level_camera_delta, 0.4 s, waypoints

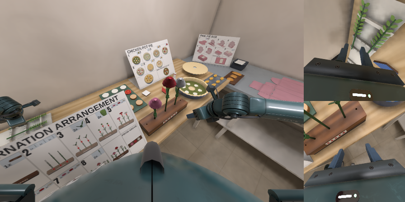R 217 413 309, -17 86 47, 94 0 35, 66. L -706 465 301, -62 77 16, 53 56 -64, 36. Base. Head 0 46. Camera 532, 0 72 70, 100 0 0

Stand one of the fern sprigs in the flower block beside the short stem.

R500500500 L497502500500500500500 B500500500
